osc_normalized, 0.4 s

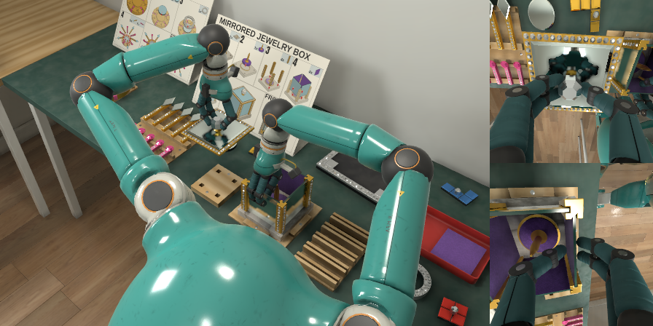R 343 170 894, -17 0 -98, -98 -1 17, 14, tips 0 -15 145, 12 15 146, -12 15 147. L 396 366 993, 0 0 -100, -1 -100 0, 22, tips 0 19 144, 12 -19 146, -12 -20 146. Base. Camera -300 -313 1798, 54 46 -70, 64 -77 0

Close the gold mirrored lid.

[0.004, -0.017, 0.280, 0.000, 0.000, 0.000, 0.65, 0.000, -0.015, 0.004, 0.000, 0.011, 0.002, 0.000, 0.013, 0.000, 0.002, -0.092, -0.004, 0.000, 0.000, 0.000, 0.89, 0.000, 0.000, 0.000, 0.000, 0.000, 0.000, 0.000, 0.000, 0.000, 0.000, 0.000, 0.000]
